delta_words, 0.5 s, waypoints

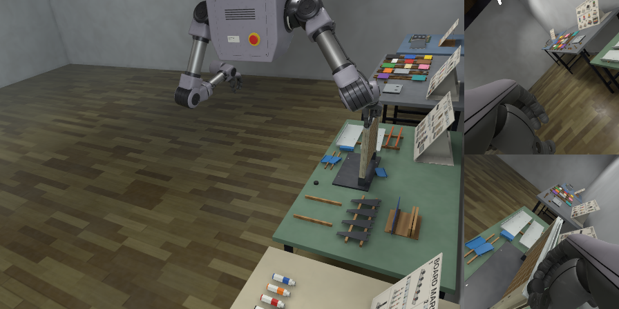R 548 751 1518, -1 100 -1, 48 1 88, 17, tips 15 29 124, 22 62 125, 5 59 125, -12 43 55, -28 40 51. L -43 660 1913, 4 96 27, -58 24 -78, 25, tips 15 -27 124, 22 -67 125, 5 -66 125, -11 -40 66, -27 -38 59. Base. Camera 1095, -5 49 87, 99 10 0

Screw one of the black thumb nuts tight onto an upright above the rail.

R left 2 down 1 near 1 cw 62 tipright 1 close 15t504519494i499487495m500494498r500500500l500500500 L right 0 open 1t500500500i500499500m500500500r500500500l500500500 B500500500
